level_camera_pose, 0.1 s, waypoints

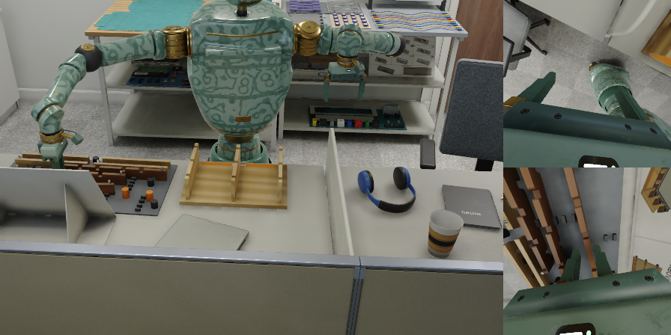R -596 920 1458, 0 100 1, 1 1 -100, 26. L 324 773 1733, 0 100 0, -99 0 -13, 110. Base. Camera 1007, 1 52 85, 100 -1 0
R351730615500600501501501400026 L581693683500600500401500487110 B500500500

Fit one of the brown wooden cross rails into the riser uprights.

R351742614499600501501501400026
